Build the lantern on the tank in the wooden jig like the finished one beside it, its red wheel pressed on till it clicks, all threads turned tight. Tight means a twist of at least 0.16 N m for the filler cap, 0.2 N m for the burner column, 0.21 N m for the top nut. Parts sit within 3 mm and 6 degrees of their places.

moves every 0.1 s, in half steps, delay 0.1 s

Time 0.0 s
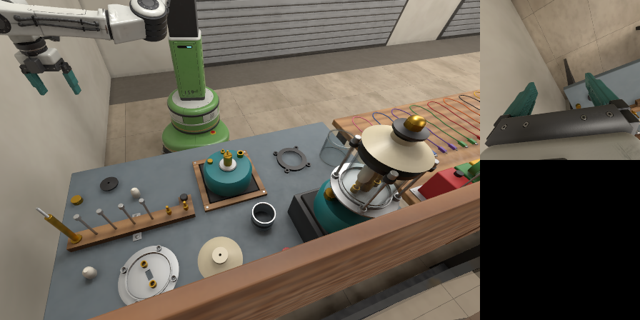C548 R357607413500600500600500509094e437557436

hold
R497496496502498505500
R495494491506492511500
R490488478511482525500
R482480463515472540500
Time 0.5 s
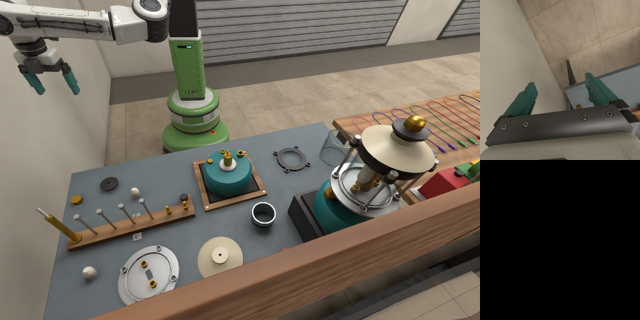C548 R356606411491600504598508516094e439559437

R481468445520464556500
R480458433522456566500
R487450423524452571500e535558534
R493446420522452572500
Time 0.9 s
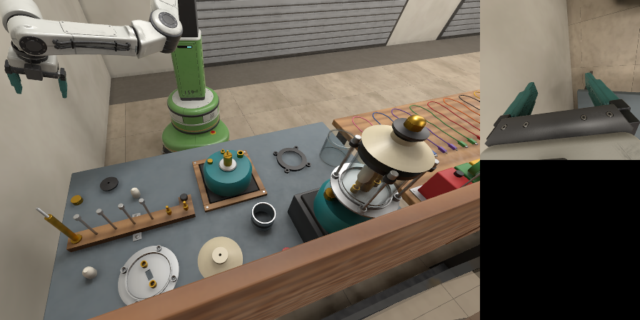C548 R352598398447584509577543547094e446570443

R502442415520452571500
R508442416520452571500
R517442415521452569500
R525444417519454568500
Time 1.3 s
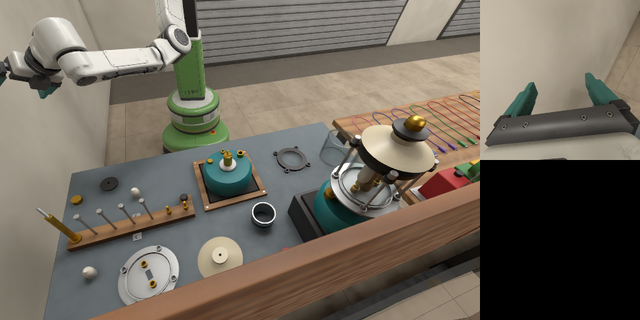C548 R354586380412547495528561574094e447583451

R536440413518452570500
R547438409519448573500e476556542
R554444413520448571500e472550542
R558450423518452566500
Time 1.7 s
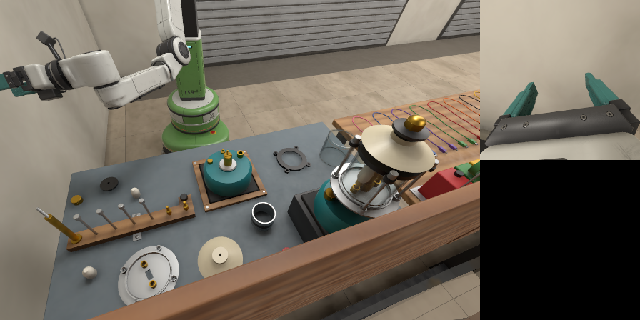C548 R364574362407503465471550582094e443593459

R570454426520452567500
R589454422524446573500
R604458427527444574500
R612462435528448573500
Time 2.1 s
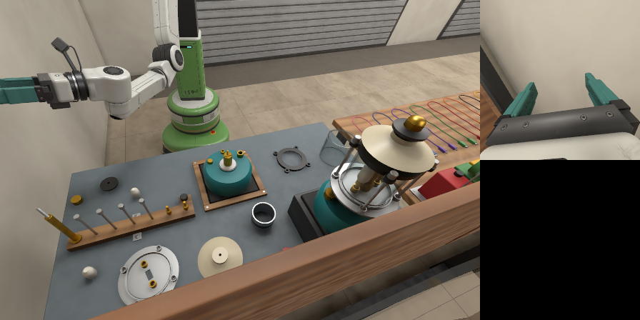C548 R382565346433471432427510567094e433601466

R615470448529452571500
R616476459528458568500
R620480470527462570500
R628480480526464572500
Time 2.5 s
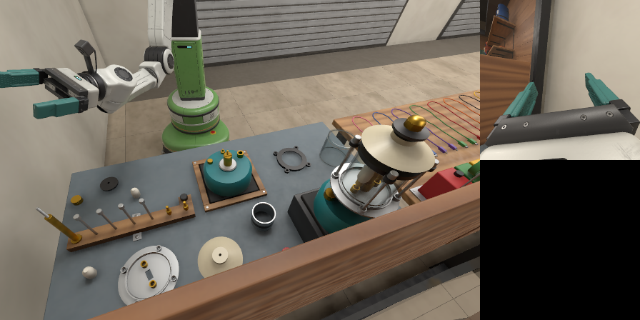C548 R408560336475464410418459539094e422603470

R625486492524466571500
R621488501519468568500
R614492511517470568500
R612496519516470569500
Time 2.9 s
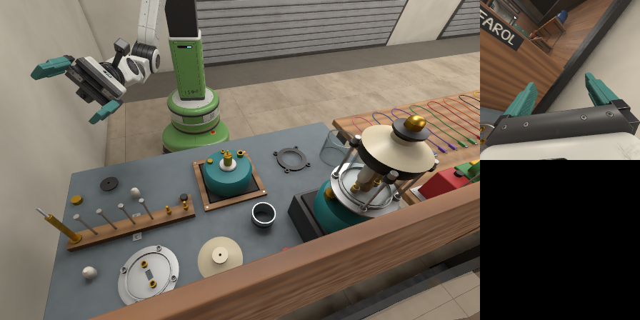C548 R433559336512475404443419514094e408601469

R612502530515466571500e427458481
R608510539516464574500e425448476
R603518553518460581500e423436471
R596528564518456585500e424422465
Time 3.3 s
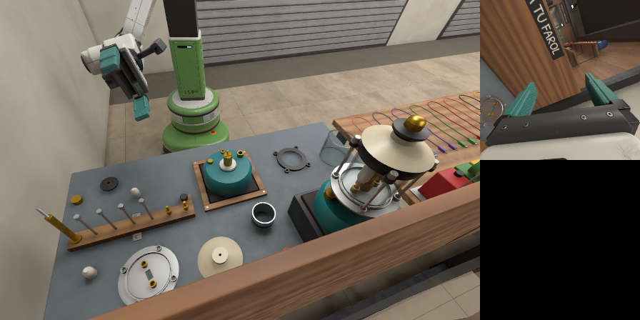C548 R454562342538497408484401496094e398594467

R584536575518454584500e433412460
R571540579518456581500
R559540582517456576500
R545538583515458571500
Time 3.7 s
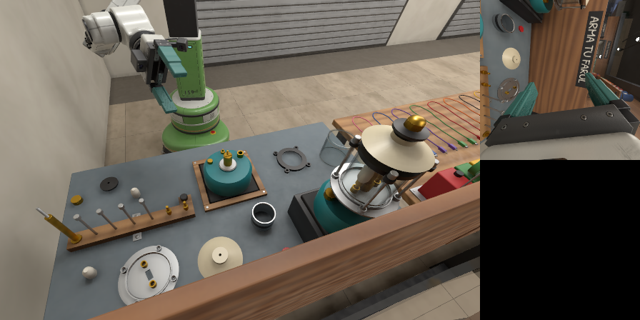C548 R472571360555541427550414489094e384574457

R537536590515456571500
R532538601517452578500
R521528583515460562500
R507510543509480533500
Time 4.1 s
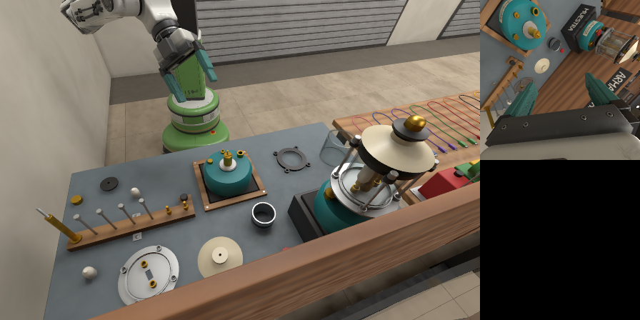C548 R478580378545574449586449502094e383555448

hold
R501496503500498500500
hold
hold
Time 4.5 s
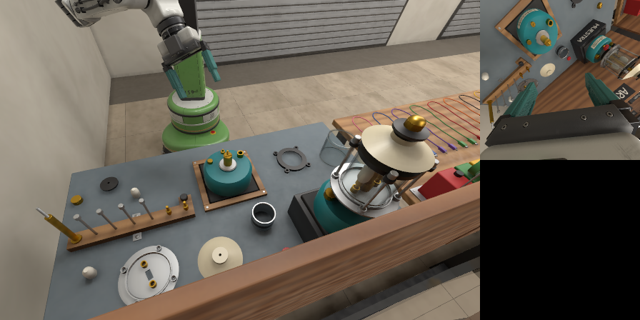C548 R478580379543576451588453504094e383554447

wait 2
R500496500
hold
R502498501
hold
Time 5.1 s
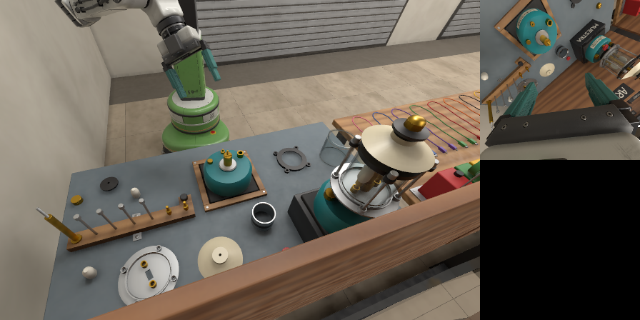C548 R479579379543576451588453504094e383553447

hold
R499500506502498505500
R502510538507482528500e512468484
R503520574511466552500e527442471
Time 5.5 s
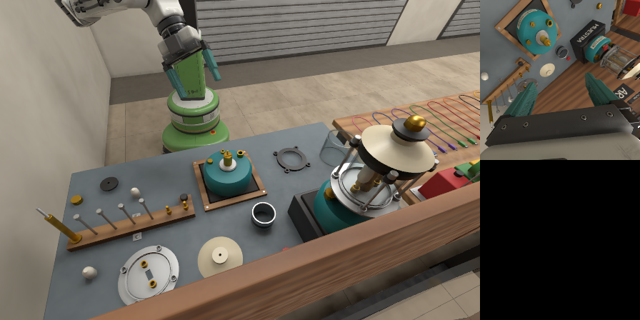C548 R478580380541578453590456505094e384551446

R500520586514462560500e536432466
R493514576514466555500e539438469
R492508556512474541500e532454478
R493502534508484526500
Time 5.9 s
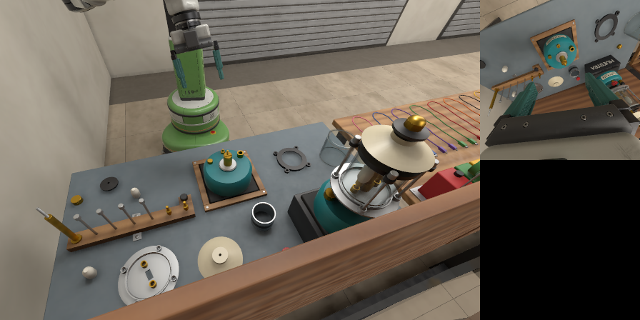C548 R478583396518593468596491527094e391539440

R496500518503492512500
hold
hold
hold
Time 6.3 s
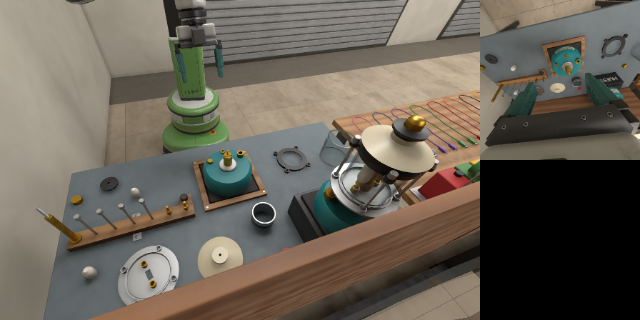C548 R478583400512595471595498532094e392537439

hold
B501499501
B504498503
B507496506
B511493510
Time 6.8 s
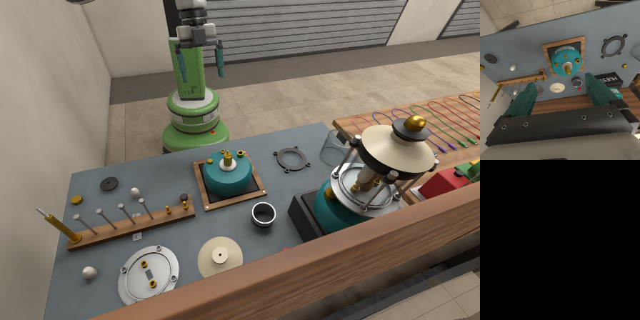C548 R478583399512595471595498533094e393537437

B515490514
B519488517
B523487520
B526485523
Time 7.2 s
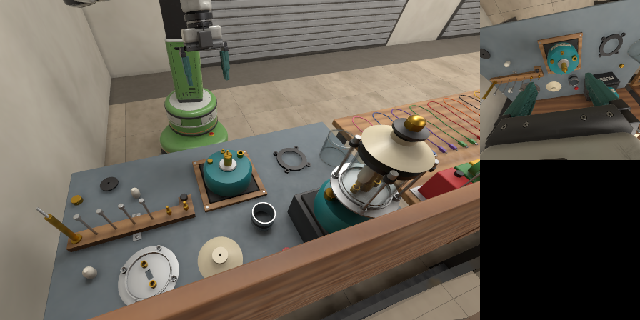C548 R484583394513595471593498537094e397537427

B529483525
B531481527
B533480529
B535480531
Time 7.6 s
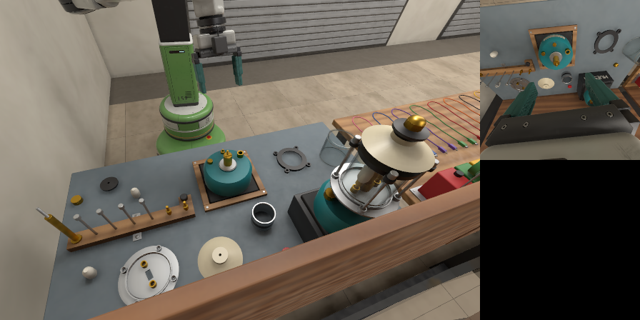C548 R494583386515595473590498544094e405537412

B537479533
B538478534
B539477534
B539477534
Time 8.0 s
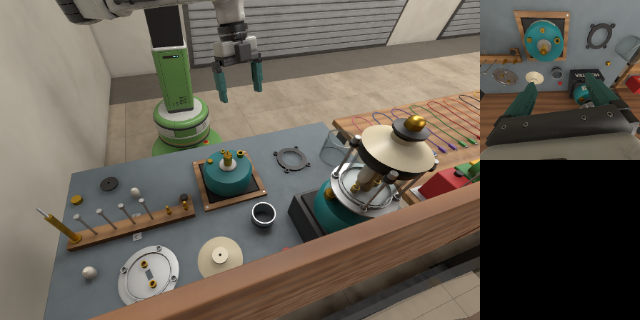C548 R507583378518595474585498552094e415537398

B538478534
B538478533
B537478532
B535479531
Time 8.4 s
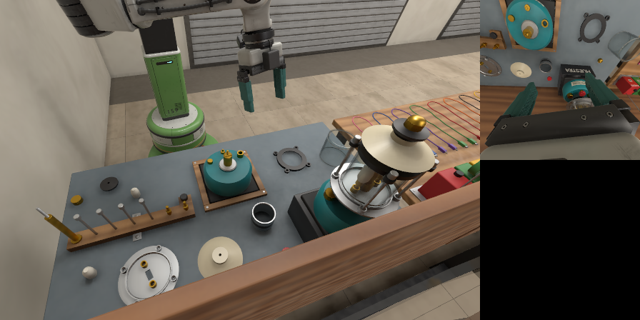C548 R524583369521595476579498562094e432537376

B533481529
B531482527
B528483525
B525485522
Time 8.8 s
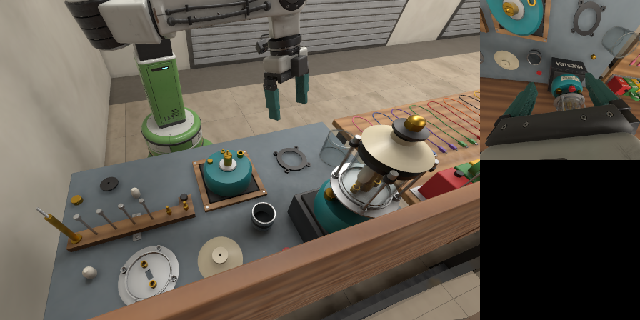C548 R538584364523595478573498568094e445537364

B522487519
R500500500 B518489516
B514491513
B511494510
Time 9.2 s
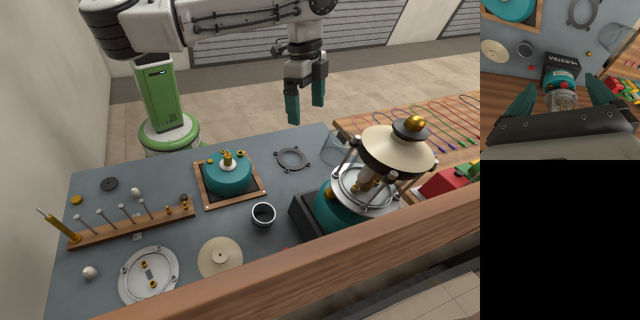C548 R547584361524595480569498572094e453537356

B507496506
hold
hold
hold
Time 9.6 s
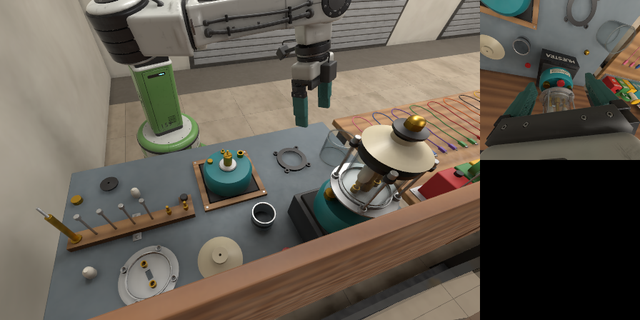C548 R549584361524595480568498573094e455537355

hold
hold
hold
R500506500e500506500
R500520500e500520500
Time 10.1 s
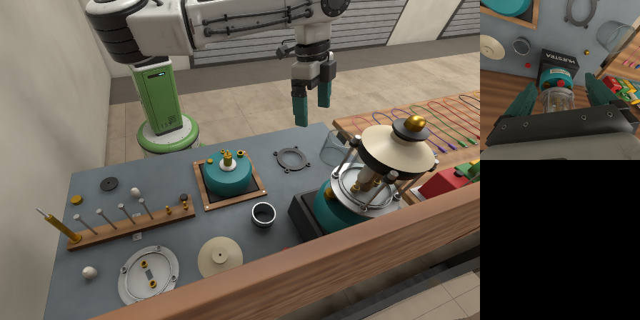C548 R549584361524595480568498573094e455537355

R500534500e500536500
R500546500e500546500
R500556500e500550500
R500554500e500550500
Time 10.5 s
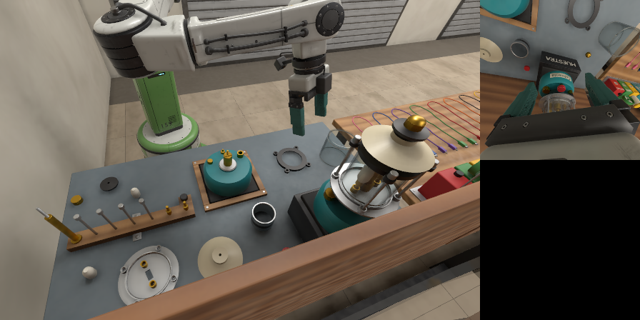C548 R549594361524595480568498573094e455546355

R500548500e500548500
R499544502e500546500
R499542502e500546500
R500544500e500546500
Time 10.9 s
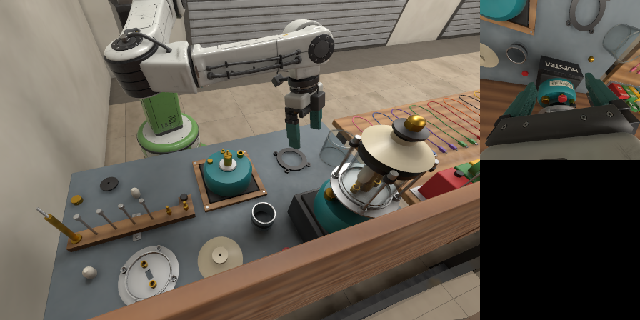C548 R549603361524595480568498573094e455554355

R500544500e500546500
R500540500e500542500
R500526500e498534499
hold
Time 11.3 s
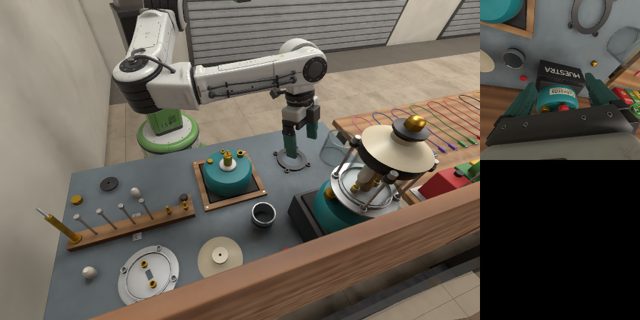C548 R549612361524595480568498573094e455565355

hold
hold
hold
hold
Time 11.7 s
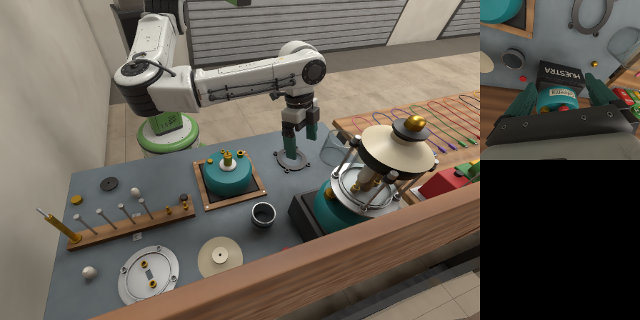C548 R549612361524595480568498573094e455565355

hold
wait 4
R485502500502504501460
R464506497503508499460
R433512493504514500460
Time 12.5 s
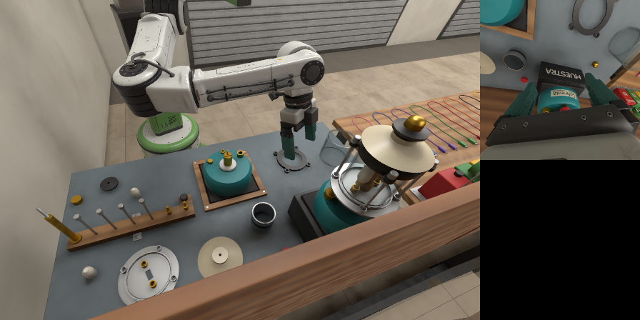C548 R547612361524595480569498572094e454565355

R405516491509518500500
R383520490511524501500
R373524489511526501460e378530520
R368524489510528502467e376532530
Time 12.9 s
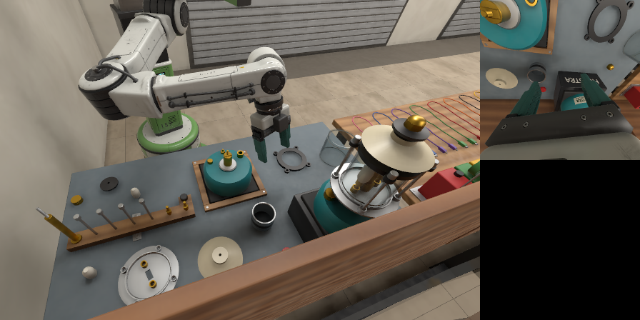C548 R523617358521596482580493559069e429570357

R366524489510528502500e375530541
R367524487510528502500e377524551
R367524487511528501500e381522562
R368524489510528502500e387518569
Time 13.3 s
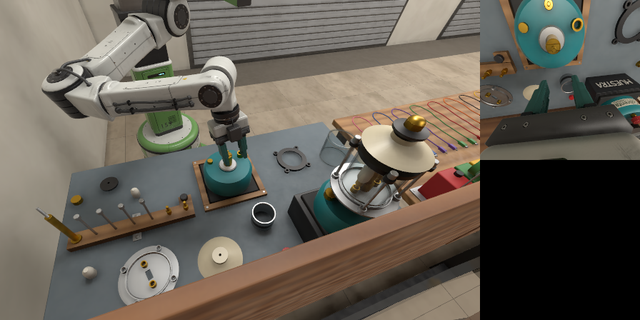C548 R495622355517597485591490541045e403576367

R368524489510528502500e394516576
R369524488510528502500e402514582
R367524487509530504500e407508587
R366524489509530504500e418508590
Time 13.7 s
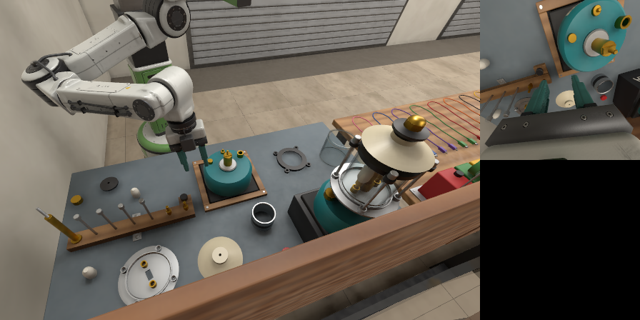C548 R471626353514598489597489523045e386578380

R367522487509528504500e427504590
R369524488507528503500e439504589
R369524488507528503500e447502586
R367524487507528503500e456502581
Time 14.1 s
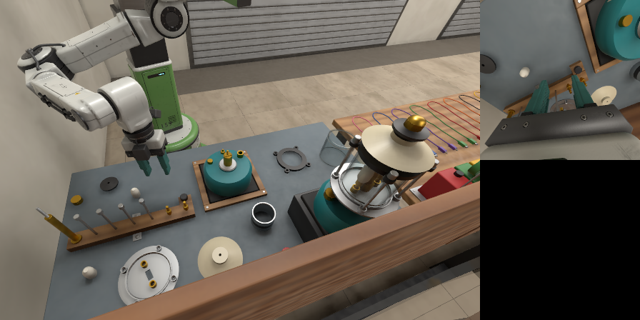C548 R443631351510599492600490502045e371580399

R367522487506530505500e464496572
R369522488506530505500e472496564
R369522488506528505500e478498556
R368524489506528505500
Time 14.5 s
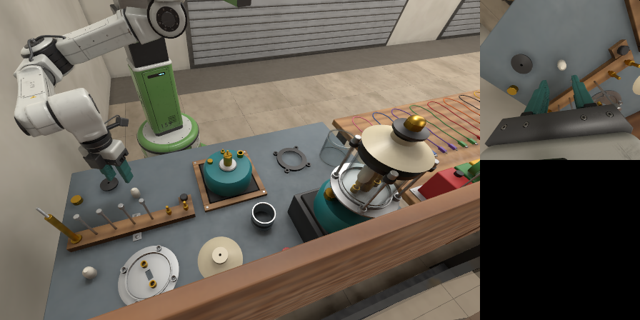C548 R415636348506600495598493480045e363580415

R368524489506530505500
R372524487504528506500
R382528489504526506500
R409538493503520504500
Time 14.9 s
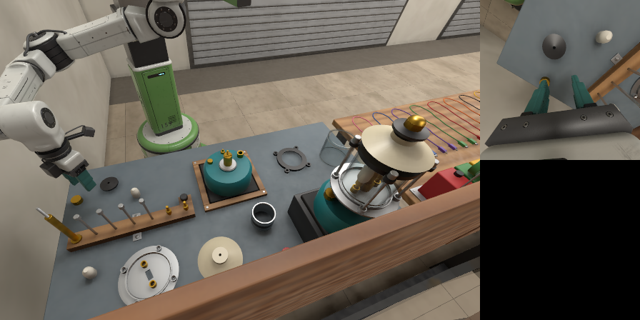C548 R388642345502600499592498461045e360579423

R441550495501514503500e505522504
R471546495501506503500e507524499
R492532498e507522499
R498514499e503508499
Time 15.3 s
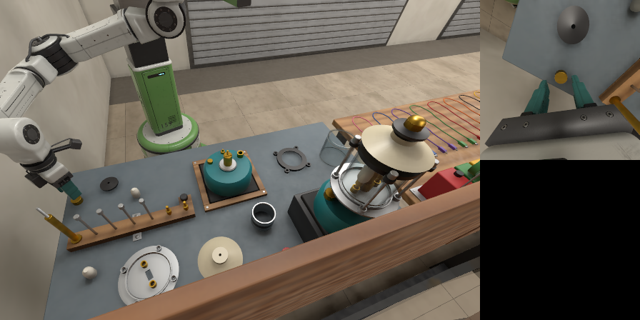C548 R377651344500600500588500453045e361583424

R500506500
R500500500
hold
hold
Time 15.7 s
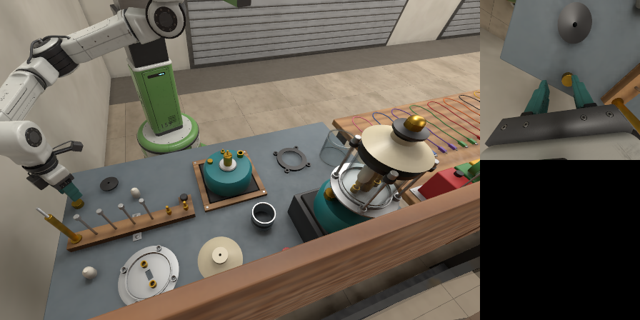C548 R377652344500600500588500453045e361583424

hold
hold
R506492492
R512484484
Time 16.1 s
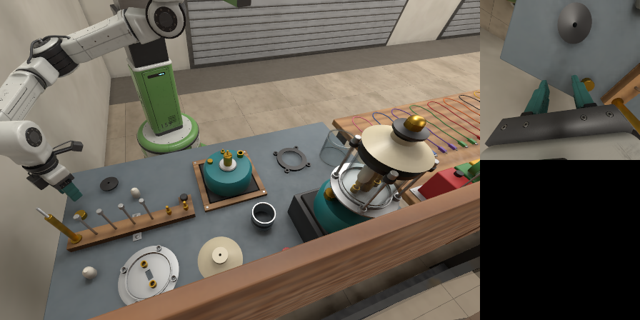C548 R377652344500600500588500453045e361583424

R518486475
R519494474
R513506482
R506512492
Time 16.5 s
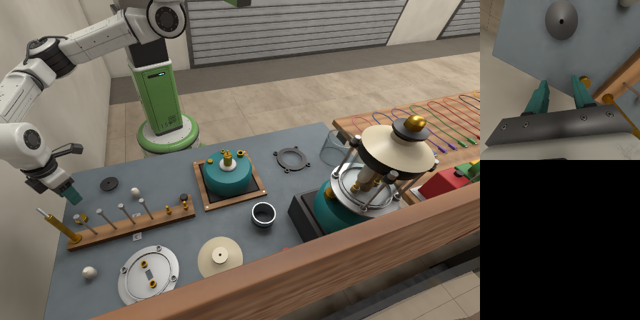C548 R381650339500600500588500453045e362582419

R501512498
hold
hold
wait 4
R506496492
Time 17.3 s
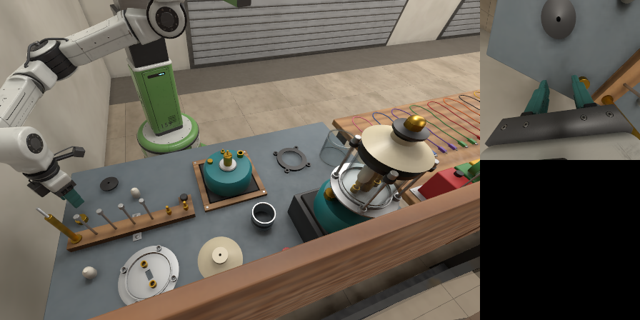C548 R381652339500600500588500453045e362583418

R513490482
R523484464
R532480455
R532490455
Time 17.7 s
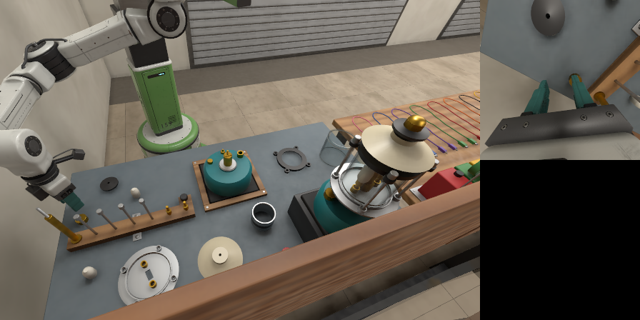C548 R385649332500600500588500453045e365581412

R525504465
R514516480
R506516492e509518495
R501510498e504514502
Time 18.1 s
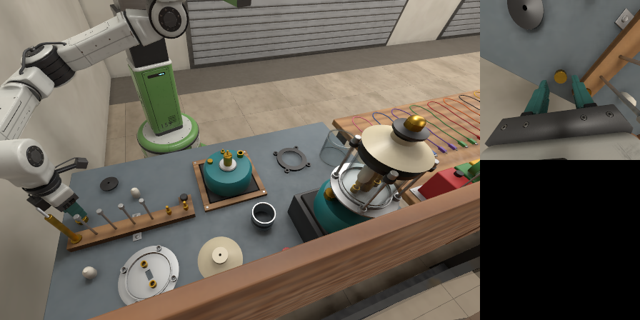C548 R389651327500600500588500453045e367582406

R500504500
hold
hold
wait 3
R500516500500500500494
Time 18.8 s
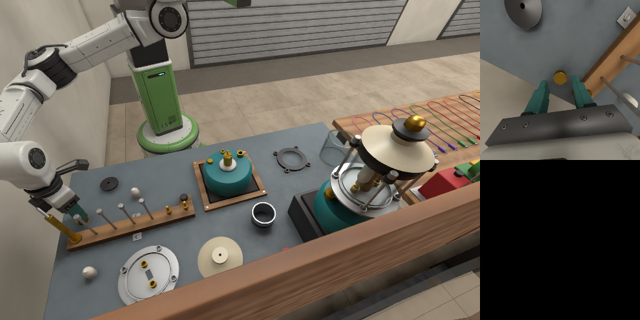C548 R389652327500600500588500453045e368583406

R500532500
R500538500
R500530500
R500518500
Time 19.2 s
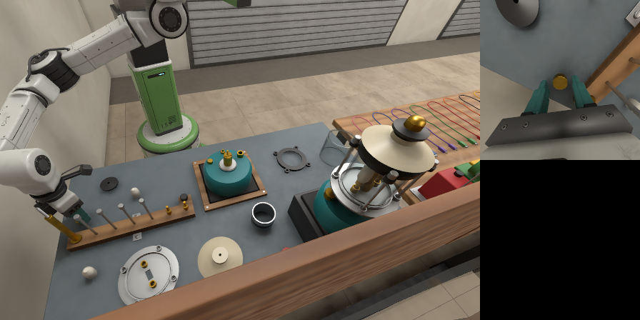C548 R389658327500600500588500453044e369586406

hold
hold
R500498500500500500461
hold
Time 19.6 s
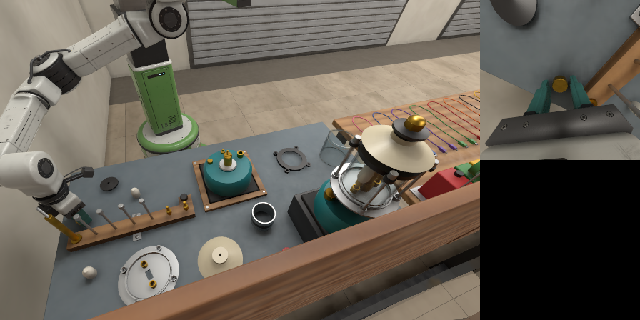C548 R389659327500600500588500453030e369587406

hold
hold
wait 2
R500484500
R504466502
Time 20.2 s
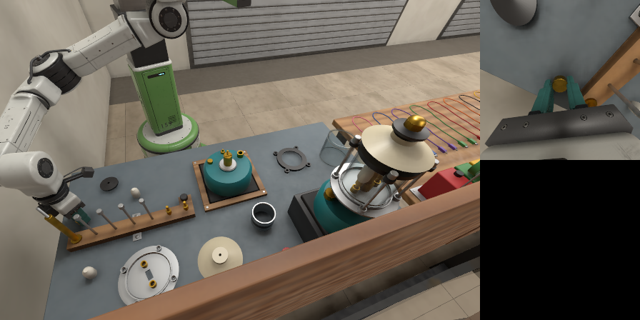C548 R389659327500600500588500453028e369587406

R517448510500492500500
R537440520500480500500
R568446534500464500500
R596462545500450500500e493486506
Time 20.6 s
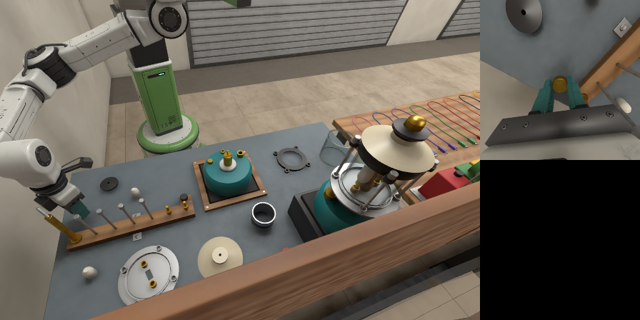C548 R393650329500600500591500459028e367582407

R612470552500442500500e498492499
R617470557500440500500e503490488
R619468557503440499500e509488476
R619468557503440499500e517488464
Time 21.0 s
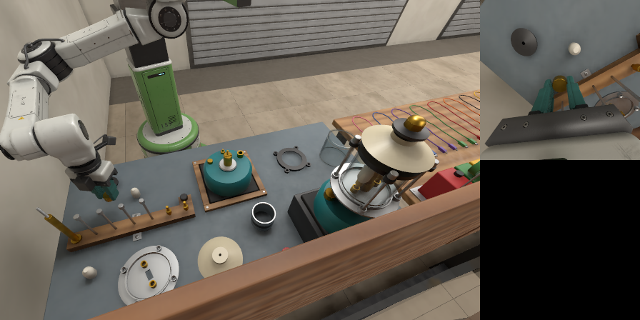C548 R414642339499600499600500497028e366579407

R618468555500438500500e521484455
R619470557500438500500e530488445
R619470557503438499500e542488433
R618468555503440499500e549488428
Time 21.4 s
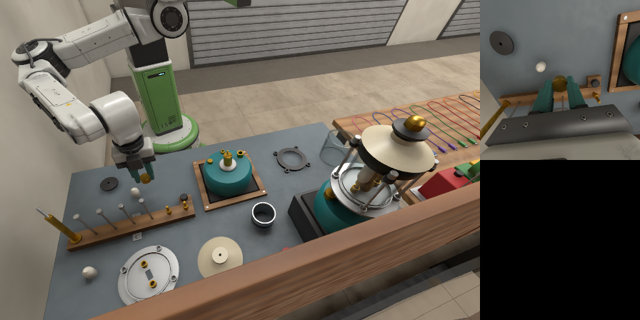C548 R442635353500600499589501545028e373575394

R617468557500440500500e560488422
R615468556500440500500
R606472552500446500500
R593476546500452500500
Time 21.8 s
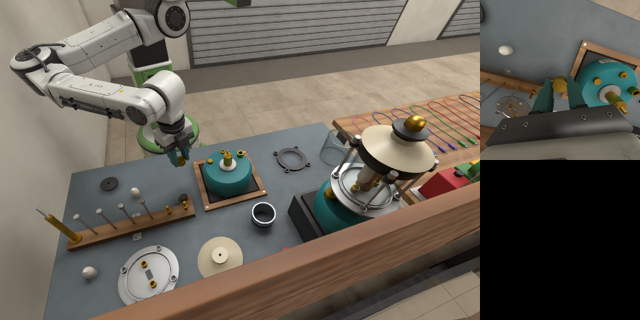C548 R463629363499600499566501575028e383573381

R575488537501462498500
R556500526503470499500e554510465
R531514514502484501500e533518482
R515520507500494500500e514512493
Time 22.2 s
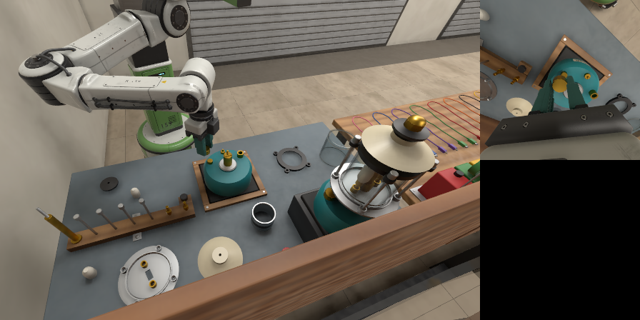C548 R481627371499600500539500592028e399572369

R504514502e500506500
R500504500
hold
hold
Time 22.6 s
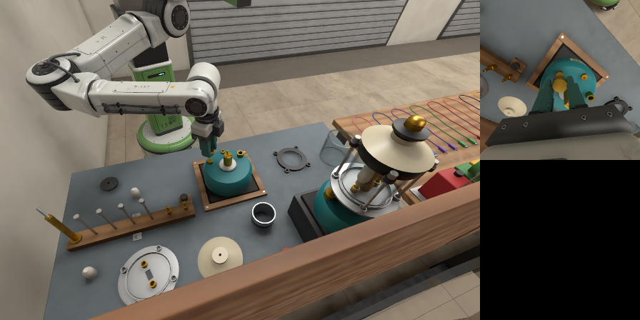C548 R482630372500600500538500592028e399573369

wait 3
R500516500
R501530498
R498536499
R498534499
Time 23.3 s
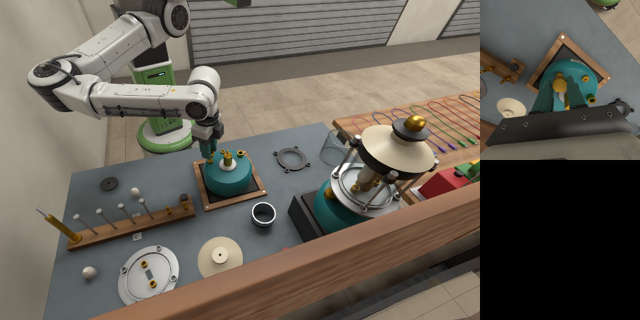C548 R482634372499600500538500592028e399576370

R500528500
R501520498
R500510500
R500504500
